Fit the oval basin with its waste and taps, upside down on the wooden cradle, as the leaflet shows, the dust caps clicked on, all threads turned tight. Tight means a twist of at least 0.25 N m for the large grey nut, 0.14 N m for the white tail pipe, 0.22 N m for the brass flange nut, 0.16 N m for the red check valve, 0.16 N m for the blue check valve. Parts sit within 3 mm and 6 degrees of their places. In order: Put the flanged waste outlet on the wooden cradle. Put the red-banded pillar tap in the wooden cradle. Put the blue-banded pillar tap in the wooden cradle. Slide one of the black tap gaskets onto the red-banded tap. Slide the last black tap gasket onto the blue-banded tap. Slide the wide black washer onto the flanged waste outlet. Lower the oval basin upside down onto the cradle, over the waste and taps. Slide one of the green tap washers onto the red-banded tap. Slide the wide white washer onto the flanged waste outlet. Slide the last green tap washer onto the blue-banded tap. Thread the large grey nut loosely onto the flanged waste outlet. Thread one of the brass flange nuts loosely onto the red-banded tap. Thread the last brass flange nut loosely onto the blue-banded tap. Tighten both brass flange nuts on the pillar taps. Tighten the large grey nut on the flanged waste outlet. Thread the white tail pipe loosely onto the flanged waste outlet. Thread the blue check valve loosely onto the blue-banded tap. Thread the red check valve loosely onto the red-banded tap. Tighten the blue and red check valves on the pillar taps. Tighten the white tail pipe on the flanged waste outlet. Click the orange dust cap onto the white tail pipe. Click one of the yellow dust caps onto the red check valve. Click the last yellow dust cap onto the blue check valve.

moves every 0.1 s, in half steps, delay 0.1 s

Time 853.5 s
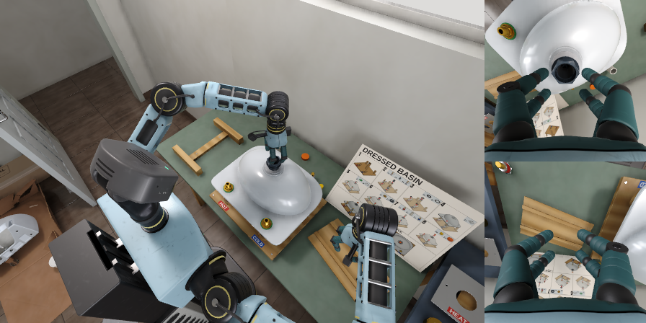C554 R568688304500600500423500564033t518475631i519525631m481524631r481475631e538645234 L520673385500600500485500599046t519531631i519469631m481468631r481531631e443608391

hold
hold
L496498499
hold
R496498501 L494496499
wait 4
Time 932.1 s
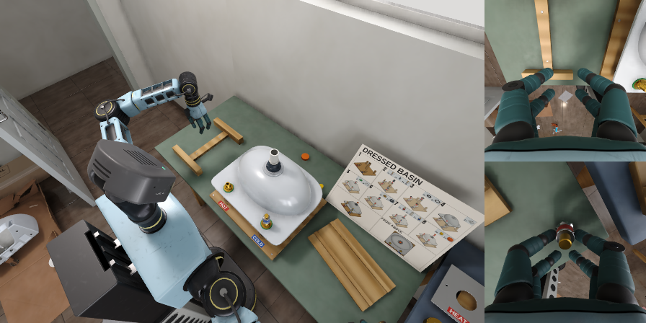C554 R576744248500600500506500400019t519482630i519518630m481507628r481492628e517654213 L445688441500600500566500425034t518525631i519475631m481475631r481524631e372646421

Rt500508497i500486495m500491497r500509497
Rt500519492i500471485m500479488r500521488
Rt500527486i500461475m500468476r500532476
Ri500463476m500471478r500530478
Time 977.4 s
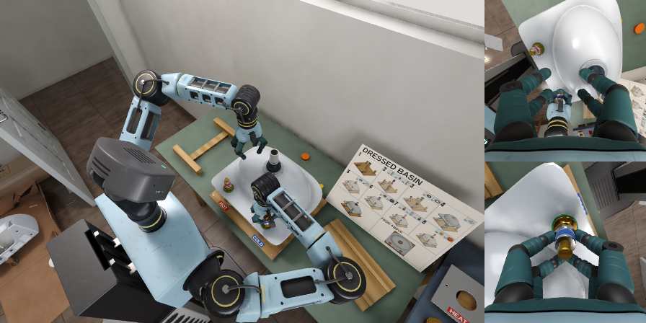C554 R508713343500600500402500479020t517482630i519518631m481506626r481496626e547661278 L500664386500600499585501552040t519528631i519472631m481472631r481528631e427612408

Ri497459472 L550486506502376498500e541478456
Ri497459472 L550492506500376498500e541482456
Ri497459472 L550496506500376498500
Ri497459472 L552498506500376498500
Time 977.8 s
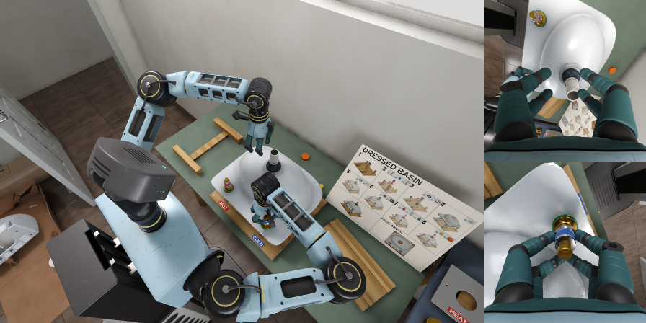C554 R508713343500600500402500479020t517482630i519518631m481506626r481496626e547661278 L509662387500600500530500595040t519528631i519472631m481471631r481528631e434609401

Rt502527487i496459472 L552500506500376500500
Ri496459472 L549500508500378500500
Ri496459472 L543502507500388498500
Ri496459472 L538504504502404498500
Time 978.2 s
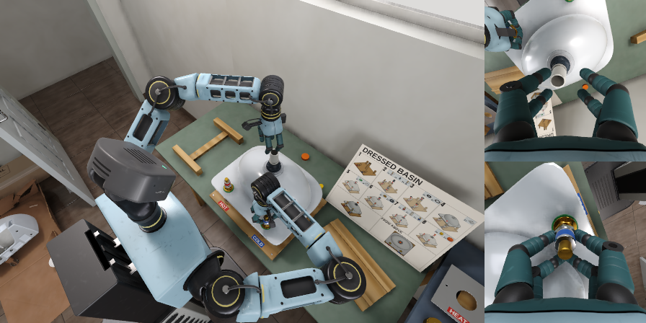C554 R508713343500600500402500479020t518482630i519518631m481506626r481496626e547661278 L518662388499600499460500592040t519528631i519472631m481471631r481528631e442609394

Ri496459472 L528512502502426498500
Ri496459472 L520520501500448498500
Ri496459472 L510518502500470498500
Ri496459472 L504512501500484498500
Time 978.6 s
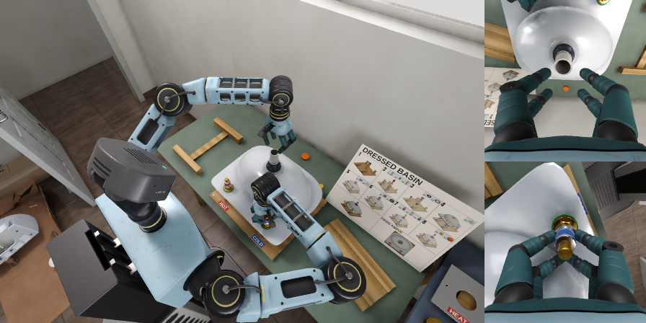C554 R508713343500600500402500479020t518482630i519518631m481506626r481496626e547661278 L523664389500600500426500567040t519528631i519472631m481471631r481528631e446611391

Ri496459472
Ri496459472
Ri496459472
Ri496459472
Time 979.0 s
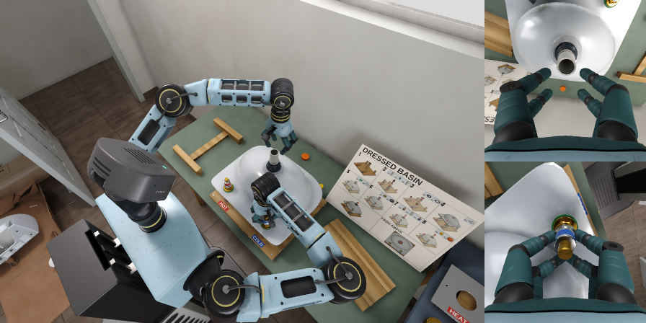C554 R508713343500600500402500479020t518482630i519518631m481506626r481496626e547661278 L523665389500600500423500564040t519528631i519472631m481471631r481528631e446611391

Ri496459472
Ri495459472
Rt501514495i497476489m500486492r500513492 L494502501500492500500
Rt500499500i500499500m500501500r500501500 L490510500500478500500
Rt500498500i500502500m500502500r500498500 L488522500500470500500
Rt500496500i500504500m500504500r500496500 L490540500500472500500
Rt500492500i500507500m500512502r500486502 L492548501500482500500
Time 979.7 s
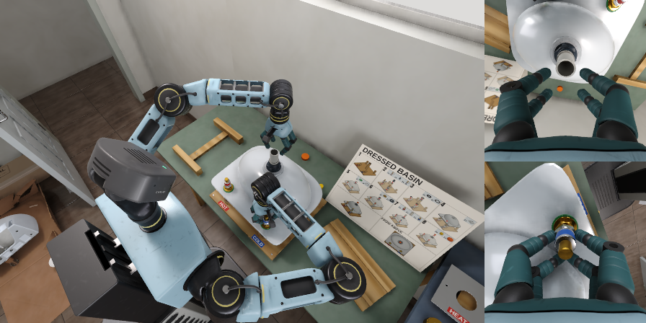C554 R508712343500600500402500480025t518479630i519521631m481508627r481494627e547661278 L522667389500600500416500555040t519528631i519472631m481471631r481528631e445610392

Rt501491500i500508499m500514503r500484503 L494548501
Rt501496501i500504500m500514504r500485504 L496536499
Rm500510502r500490502
Rr500494501
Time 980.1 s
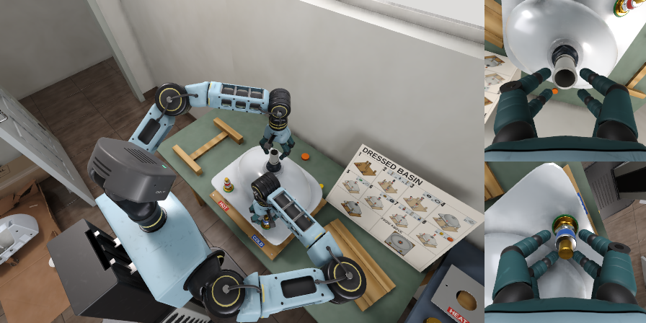C554 R508712344500600500402500480040t519472631i519528631m481522630r481478630e547661278 L522675389500600500413500550040t519528631i519472631m481471631r481528631e445612393

Rt500501500m500504501r500496501
R498498500
hold
hold
L498500500t500489500i500510500m500511500r500489500
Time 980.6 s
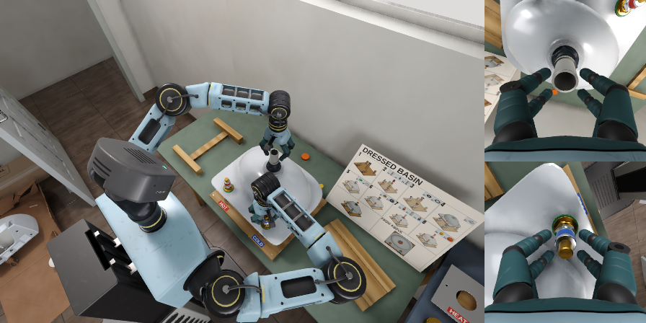C554 R508712344500600500402500480038t519473631i519527631m481527631r481473631e547661278 L522675389500600500413500550040t519528631i519472631m481471631r481528631e445612393

L498500500500504500500t500493499i500511498m500510498r500489498
Lt500497500i500504500m500503500r500496500
L498500500500506500500m500504500r500496500
L498498498500510500500i500499500
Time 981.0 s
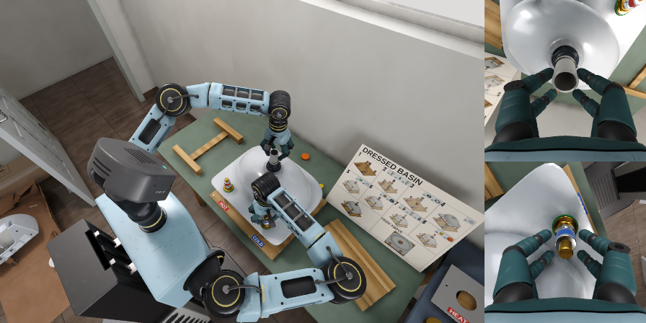C554 R508712343500600500402500480038t519473631i519527631m481527631r481473631e547661278 L522675389500600500414500552030t519523631i519477631m481479630r481520631e445612393

L498498498500520500500m500503501
L503500492500558500500t500492497i500513496m500509497r500490496
L508500487500598500500t500480493i500530488m500525489r500474488e514518502
L509500483500628500500t500472487i500541476m500536477r500464477e516522502
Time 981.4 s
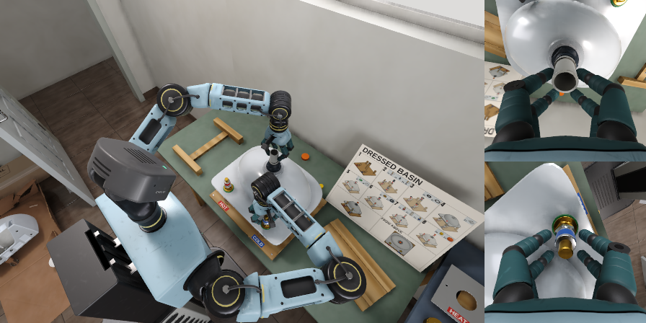C554 R508712344500600500402500480038t519473631i519527631m481527631r481473631e547661278 L523675388500600500432500573025t519521630i519479631m481490628r481509627e446614394

L507500479500640500500t500473487i500541476e514522504
L502498476500644500500t500474488i500539478m500523485r500478486e511520508
L498498475500646500500t500476490i500536481m500520488r500481488e507518509
L493498477500646500500t500477491i500534483m500518490r500482490
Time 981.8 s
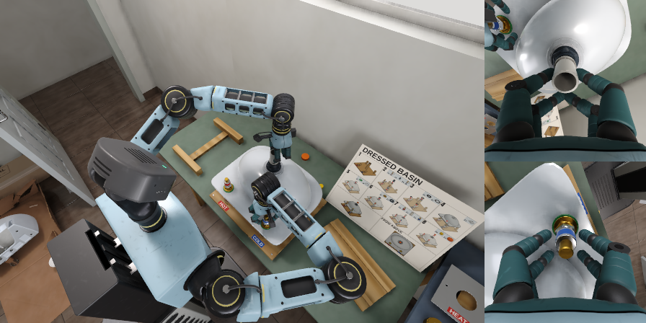C554 R508712344500600500402500480038t519473631i519527631m481527631r481473631e547661278 L524676385500600500507500600024t519520630i519480631m481494626r481504625e448616395

L487500478500644500500t500478491i500533483m500517490r500484490
L483500479500644500500t500479492i500532485m500516491r500485492
L480500483500644500500t500480492i500530486m500515492r500486492
L476500486498646500500t500481493i500529487m500514493r500487493
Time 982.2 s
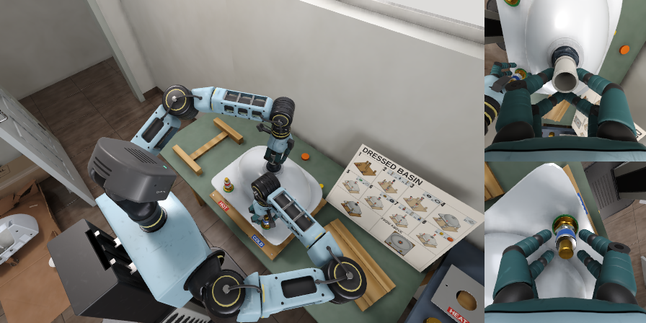C554 R508712344500600500402500480038t519473631i519527631m481527631r481473631e547661278 L522676382500600500579500561024t519520630i519480631m481494626r481504626e447619398

L475500492498646500500i500528487m500513493r500488493
L472500496500646500500t499482494i500528488r500488494
L474500500500644500500i500527488m500512494r500489494e486514524
L473500506500644500500t500483494i500527489e486514522
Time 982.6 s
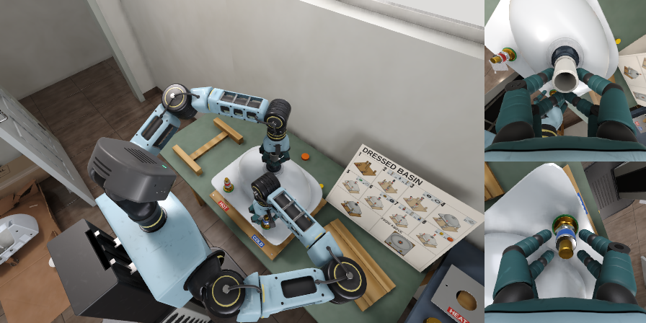C554 R508712344500600500402500480038t519473631i519527631m481527631r481473631e547661278 L519676381500600500598500482025t519521630i519480631m481494627r481505626e445622403

L476500511500644500500t500483494i500526489m500511494r500490495e486516522
L479500515500646500500
L481500517500646500500i500525490m500510495r500491495
L487500520500646500500t500484494i500525490
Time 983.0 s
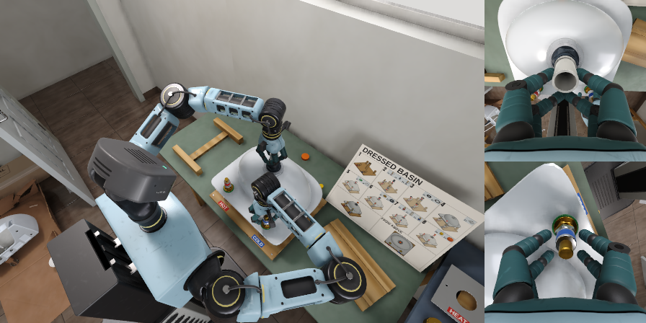C554 R508712343500600500402500480038t519473631i519527631m481527631r481473631e547661278 L516676383500600500552500415025t519521630i519480631m481493627r481505626e442624406

L491500521500644500500i500524490m500509495
L497500522500644500500t500484495r500491496
L501500522500646500500e505516505
L505500521500646500500
